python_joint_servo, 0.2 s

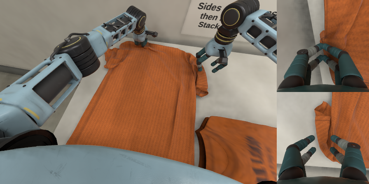R joints 80 38 -76 84 78 -99 -47, 539 -204 889, 0 -6 -100, -3 100 -6, 39, tips 19 -28 131, 19 27 131, -19 27 131, -19 -27 131. L joints 75 4 -72 30 58 -57 19, 731 114 817, 48 -7 -88, -87 12 -48, 0, tips 18 5 130, 19 -5 131, -19 -5 132, -19 5 131. Torso joints 627. Base. Head 12 60. Camera 119 12 1309, 48 10 -87, 20 -98 0
right.servo_j([1.391, 0.660, -1.328, 1.466, 1.368, -1.727, -0.824])
right.gripper.move(0.039)
right.move_thumb(0.019, -0.028, 0.131)
right.move_index(0.019, 0.027, 0.131)
right.move_middle(-0.019, 0.027, 0.131)
right.move_ring(-0.019, -0.027, 0.131)
left.servo_j([1.301, 0.073, -1.256, 0.522, 1.020, -0.995, 0.339])
left.gripper.move(0.000)
left.move_thumb(0.018, 0.005, 0.130)
left.move_index(0.019, -0.005, 0.131)
left.move_middle(-0.019, -0.005, 0.132)
left.move_ring(-0.019, 0.005, 0.131)
torso.move(0.627)
base.move(0.000, 0.000, 0.000)
head.move(0.202, 1.051)

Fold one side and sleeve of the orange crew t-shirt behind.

right.servo_j([1.375, 0.659, -1.382, 1.570, 1.301, -1.768, -0.702])
right.gripper.move(0.040)
right.move_index(0.019, 0.028, 0.131)
right.move_middle(-0.019, 0.028, 0.131)
right.move_ring(-0.019, -0.028, 0.131)
left.servo_j([1.301, 0.068, -1.255, 0.512, 1.022, -0.992, 0.334])
left.move_thumb(0.018, -0.014, 0.119)
left.move_index(0.019, 0.026, 0.109)
left.move_middle(-0.019, 0.027, 0.110)
left.move_ring(-0.019, -0.026, 0.110)
head.move(0.201, 1.051)
